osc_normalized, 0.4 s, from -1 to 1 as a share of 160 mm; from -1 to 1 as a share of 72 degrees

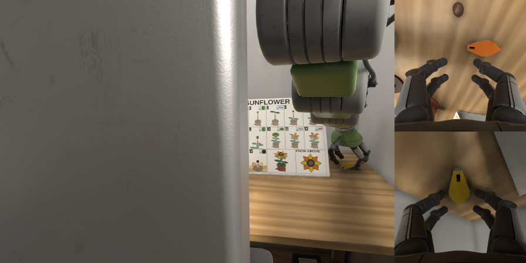R 722 -473 22, 28 -25 -93, 67 74 0, 54, tips 18 -35 147, 18 35 146, -18 35 147, -18 -35 146. L 564 274 65, 0 0 -100, 97 26 0, 48, tips 19 32 147, 18 -32 147, -18 -32 146, -18 32 146. Base. Camera -217 -128 402, 94 24 -26, 23 -97 -7

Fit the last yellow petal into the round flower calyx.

[-0.001, 0.003, -0.001, 0.000, 0.000, 0.000, 0.42, 0.000, 0.072, 0.000, 0.000, -0.063, -0.001, 0.000, -0.068, 0.000, 0.000, 0.062, 0.000, 0.000, 0.000, 0.000, 0.000, 0.000, 0.000, 0.22, 0.000, 0.000, 0.000, 0.000, 0.000, 0.000, 0.000, 0.000, 0.000, 0.000, 0.000, 0.000, 0.000, 0.000, 0.000]
